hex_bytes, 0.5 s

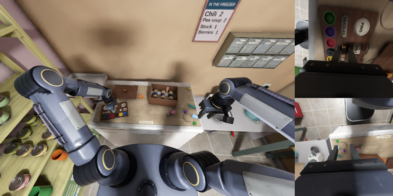R 302 474 235, 0 100 0, -100 0 4, 38. L -273 700 406, 0 100 0, -18 0 98, 24. Base. Head 2 53. Camera 737, 0 80 60, 100 0 0

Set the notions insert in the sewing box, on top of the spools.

800800800800800800A6D7F97FE7E9800800800FFF800800800800800
